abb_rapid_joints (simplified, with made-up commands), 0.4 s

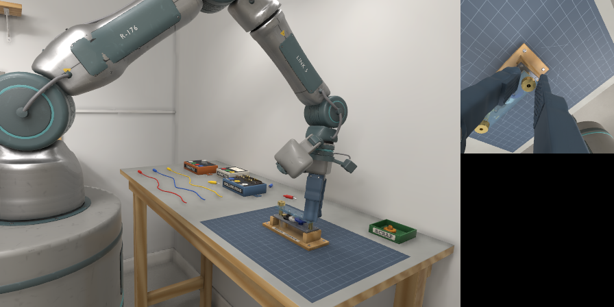R joints 11 45 92 -8 51 -128, 584 -139 74, -15 -8 -99, -84 -52 17, 25. Torso joints 243. Base. Camera 35 -644 344, 52 84 -17, 85 -52 4
MoveAbsJ [11.4,45.1,91.8,-7.8,50.9,-128.0], v10, fine, tool0;
g_MoveTo 25.5;
Set_torso [242.7];
Set_base [0.0,0.0,0.0];

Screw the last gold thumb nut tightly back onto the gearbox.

MoveAbsJ [10.0,42.9,96.6,-14.7,42.3,-165.8], v80, fine, tool0;
g_MoveTo 0.5;
Set_base [0.0,-0.1,0.0];
